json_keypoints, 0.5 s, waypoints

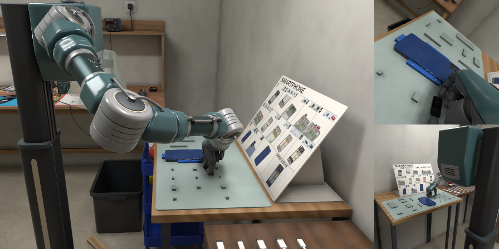R 453 -129 849, -5 4 -100, -3 100 4, 22, tips 16 21 106, 17 71 108, 6 44 74, -10 40 66, -21 39 60. Base. Camera 308 -979 1306, 9 94 -33, 100 -8 2
{"arm": {"points": [459.7, -133.5, 969.1, 454.0, -150.1, 848.6, 452.9, -108.5, 850.1], "thumb": [16.4, 20.7, 106.2], "index": [16.8, 70.9, 107.6], "middle": [6.4, 43.7, 74.2], "ring": [-10.2, 40.4, 66.1], "little": [-21.1, 38.8, 59.9]}, "base": [0.0, 0.0, 0.000]}

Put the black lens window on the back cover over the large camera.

{"arm": {"points": [459.9, -133.2, 968.3, 453.7, -140.2, 848.1, 453.1, -117.3, 849.0], "thumb": [16.8, 26.0, 105.9], "index": [17.4, 65.8, 106.6], "middle": [6.4, 43.7, 71.2], "ring": [-10.2, 40.4, 63.1], "little": [-20.2, 38.8, 56.7]}}
